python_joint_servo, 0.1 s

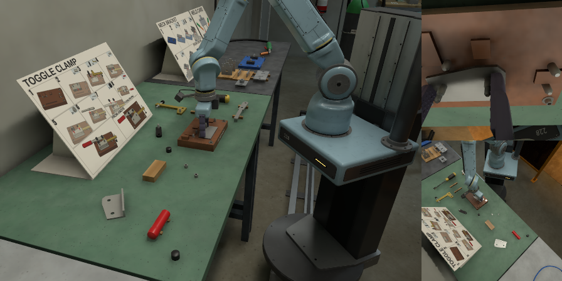R joints 34 34 21 122 -30 33 -155, 464 -120 891, -1 3 -100, -50 -86 -2, 65. Torso joints 523. Base. Camera 823 767 1363, -34 -80 -49, -92 39 1
arm.servo_j([0.587, 0.590, 0.369, 2.127, -0.524, 0.584, -2.704])
arm.gripper.move(0.065)
torso.move(0.523)
base.move(0.000, 0.000, 0.000)

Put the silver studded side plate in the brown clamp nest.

arm.servo_j([0.595, 0.585, 0.374, 2.127, -0.523, 0.591, -2.712])
